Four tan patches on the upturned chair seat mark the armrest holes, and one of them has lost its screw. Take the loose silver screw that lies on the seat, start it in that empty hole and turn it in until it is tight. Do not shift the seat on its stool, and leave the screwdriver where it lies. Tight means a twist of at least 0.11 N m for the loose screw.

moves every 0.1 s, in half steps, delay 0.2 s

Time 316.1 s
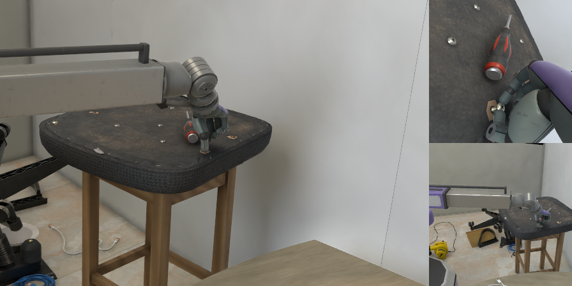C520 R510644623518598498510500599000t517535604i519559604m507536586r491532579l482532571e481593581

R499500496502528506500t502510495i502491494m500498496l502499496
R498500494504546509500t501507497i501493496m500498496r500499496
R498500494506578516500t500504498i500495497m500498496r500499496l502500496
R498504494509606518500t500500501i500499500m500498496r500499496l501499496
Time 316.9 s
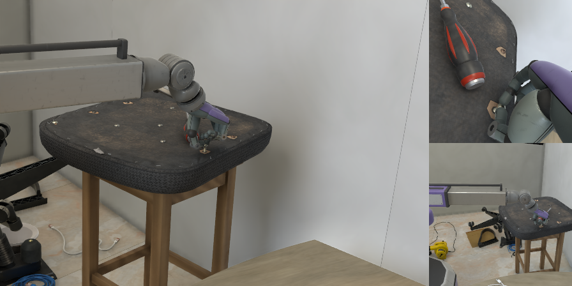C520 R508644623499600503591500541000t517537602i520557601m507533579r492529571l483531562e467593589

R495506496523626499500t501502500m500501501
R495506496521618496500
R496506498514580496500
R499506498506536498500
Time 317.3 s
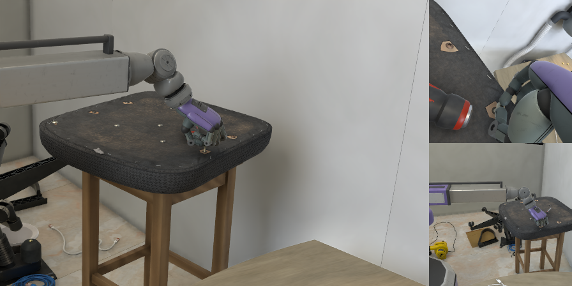C520 R508644623505599516596500470000t518538603i519557602m507534579r492530571l483531563e460594602

hold
R501506497500502500500
hold
hold
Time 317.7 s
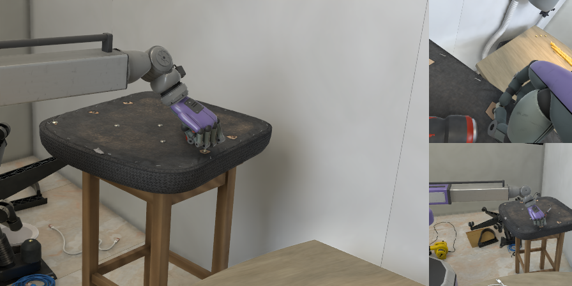C520 R508644623509598518590500456000t518538603i519557602m507534579r492530571l483531563e459594605

R499506498498498501500i500498500r500501500
R499506498498494501500t500499500i500500499r500500499l500500499
R501506497497486502500i500501500r500500499l500500499
R501504497495474503500r500499500l500500499
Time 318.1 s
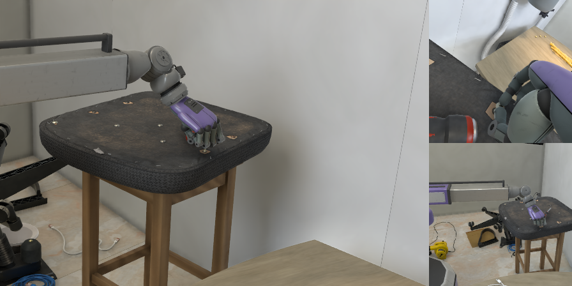C520 R508644623509598517590499457000t518538603i519557602m507534579r492530572l483531563e459594605

R501502497491450504500t500498500i500502501l500500501
R501502497486422504500
R503502498479396502500t500495501i499504502
R503500501479382497500i499505503
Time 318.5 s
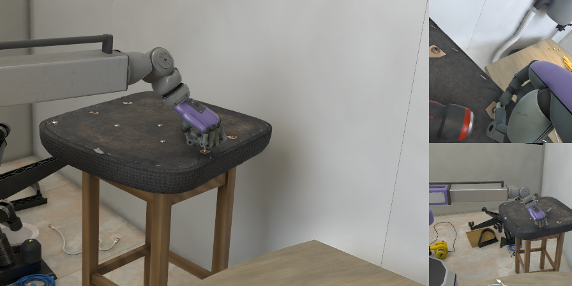C520 R508644622502599512599500486000t518536602i520558601m507534579r492529572l482531563e461594599

R503500501477374491500t500498501
R501496502479372487500i499502501
R503494501483372482500
R501494502488376482500i500499500m500500502r500501501l500500502
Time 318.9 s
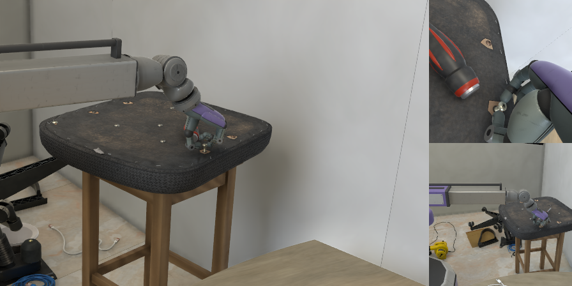C520 R509645622502600497578501562001t518532603i518563604m507534579r492529572l482531563e468593588

R501494502493392483500m500501503r500501503l500500504
R500494500497414485500i500500501m500501505l500500504
R500496500501450490500m499501503r499501503l500500504
Rm499501503r499501503l500501502
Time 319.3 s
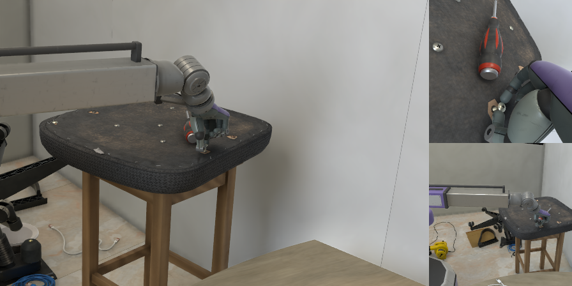C520 R509644623517599496517501599001t518533603i518562604m507534582r492530575l482531567e479593582

Rm500501503l500501502
R497498499500498500500m500501503l500501502
Rm500501502l500501502
hold
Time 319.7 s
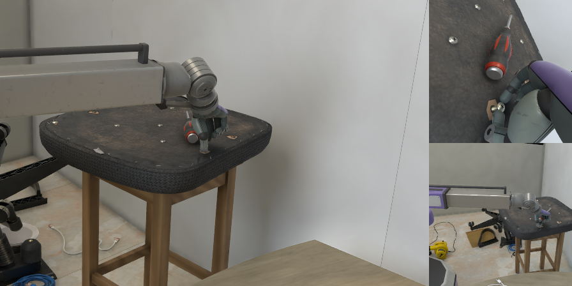C520 R510644623519598498508500600001t518533603i518563605m506535586r491531578l482532569e481593581

R499496498t499500501
hold
hold
hold
R500496500
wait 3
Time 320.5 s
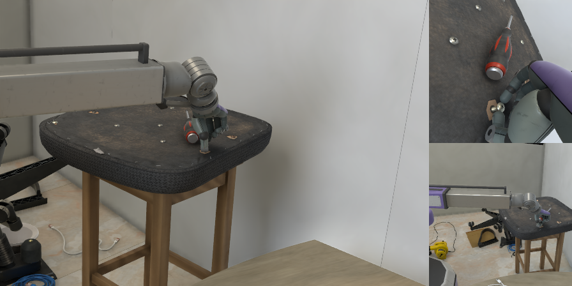C520 R510644623519598498508500600002t517533604i518563605m506536587r491531578l482532570e481593581

R499498498500502500500t500504500i500496499
Rt500505500i500495499
R499500498501504502500i501495499
R499500498501504502500t500500499i500499499
R499500498501508502500t501502497i501496497m500500498r500500498l501500499
R499500498499514503500t502507495i502492495m500498496r501499496l501499496
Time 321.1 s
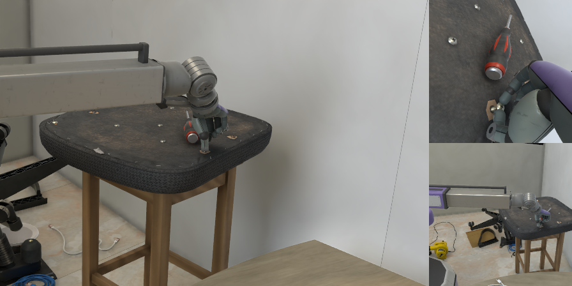C520 R510644623518598498510500600000t517536605i519560605m506536587r491531578l482532570e481593581

R499500498501530504500t501510495i502489494m500498496l502499496
R498500497503546508500t501507497i501492496m500498496r500499496l502499496
R498504497506578513500t500505499i500496499m500498496r500499496l501500496
R498504494509606518500t501502500i500499500m500499496r500499496l501500497
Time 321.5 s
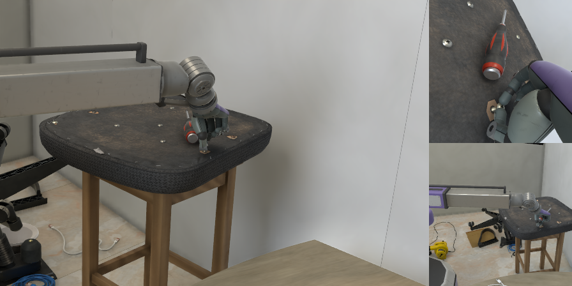C520 R509644623515599496524500597000t517537602i519556602m506534583r492531575l483531566e477593582

R498504494515622519500i500498500r500499496l500500499
R498504494520626516500t502501500l500500501
R497506495521626510500
R495506496522628504500
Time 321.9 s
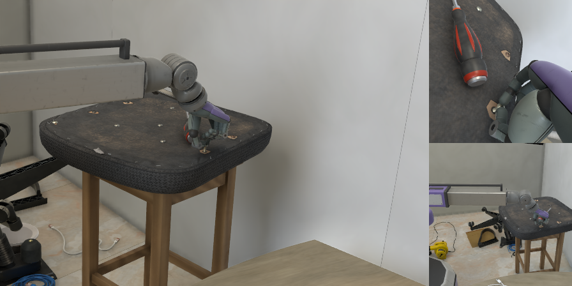C520 R509644622499600500586500551000t517539602i519557602m507533579r492529571l483531563e467592589

R493506497523628499500m500501501r500501500l500500502
R494506499523620494500
R496506498514580496500
R499504498506536498500
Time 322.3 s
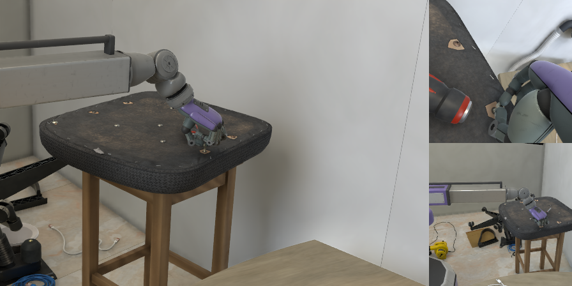C520 R508644623503599514598500479000t518538603i519557602m507534579r492530572l483531563e460594602

hold
hold
R499504498500498500500i500498500
R499504498498494501500t500501500i500499500
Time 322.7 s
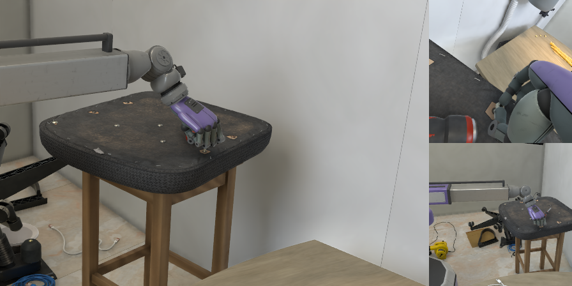C520 R508644623509598517590500456000t518538603i519557603m507534580r492530572l482531564e459594605

R501504497497486502500t500499500i500501500r500499500
R501504497495474503500r500499500
R501502497492450503500t500498500r500500499
R502502499485424503500i500502501r500501500
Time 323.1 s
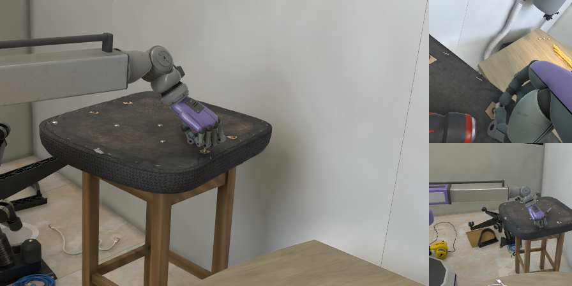C520 R508644623506599516593500464000t518537603i519558602m507534580r492530572l483531564e460594603

R503500498481398501500t500496502i499504502
R503500501479382497500t500496500i499505502
R503498501478372493500i499504502
R503496501479372487500t500499499i499503501
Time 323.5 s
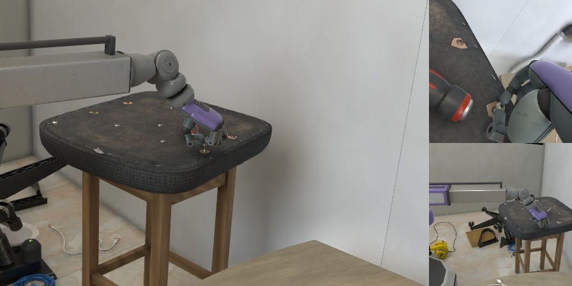C520 R508644622498600505597500525000t518534604i519561603m507534580r492531573l483531565e464593593

R503494501483372482500i500501500
R502494499488376479500t500500501i500499500m500501503r500500502l500500502
R501494502494392480500i500499500r499500503
R500494500497414485500m500501503r499501503l500501502
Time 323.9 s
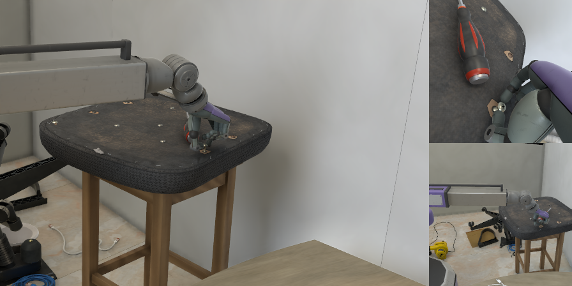C520 R509644623510599494546501589001t518532603i518563604m507534580r492531573l482531565e474593584

R498496501499450491500m500501503r499501503l500501502
R499496498501478497500m500501503l500501502
Rl500501502
Rm500501502r500500501l500501502
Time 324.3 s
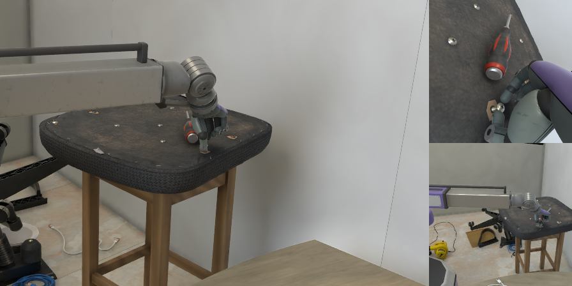C520 R509644623519598498508500600002t518532604i518563604m507536584r491532577l482532568e480593581

R500498500
Rl500500502
hold
R500500500
hold
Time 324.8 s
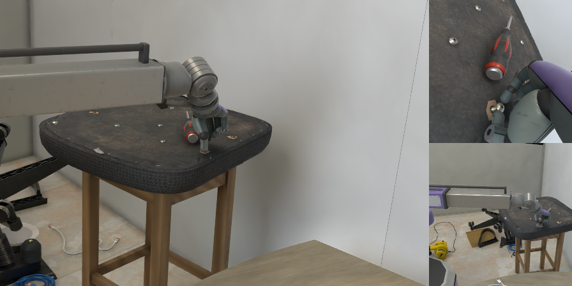C520 R510644623518598499508500600002t518532604i518563604m507536586r491532578l482532570e481593581

hold
hold
R497498499500502500500t499502500i500499500
Rt500505500i501496500
R499498498500504500500t500505500
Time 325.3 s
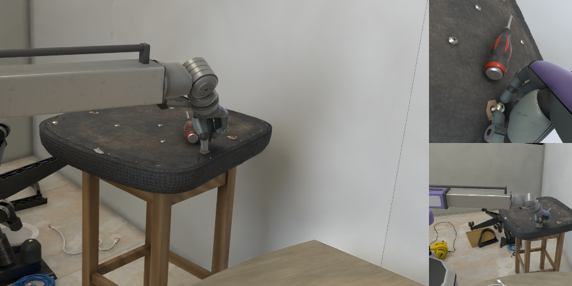C520 R510644623518598499508500600001t518533604i518562604m507536586r491532578l482532570e481593581

R499498498500504500500t500501500i501496499
R499500498501508502500t500499499i500499499
R499500498499514503500t500503497i500495497m500499499r500499498l501500499
R499500498501530504500t501508495i501492495m500498496r500499496l501499496
